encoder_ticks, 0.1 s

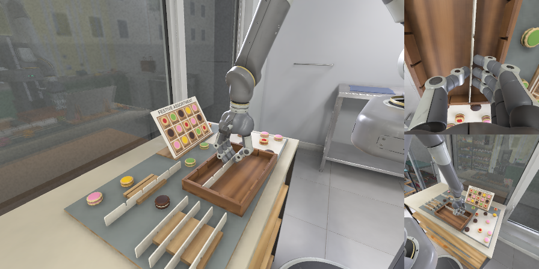R joints -32 35 -12 125 15 20 -11, 476 158 53, 7 1 -100, 98 16 7, 4, tips 0 -16 176, 30 12 177, 0 12 177, -30 12 177. Torso joints 880. Base. Camera 123 677 414, 64 -65 -41, -72 -69 -1
1683,2447,1913,3471,2214,2277,1927,4,0,-16,176,30,12,177,0,12,177,-30,12,177,880,0,0,2048

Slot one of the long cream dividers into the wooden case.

1674,2433,1903,3473,2205,2291,1929,9,0,-17,176,30,15,177,0,15,177,-30,15,177,881,0,0,2048
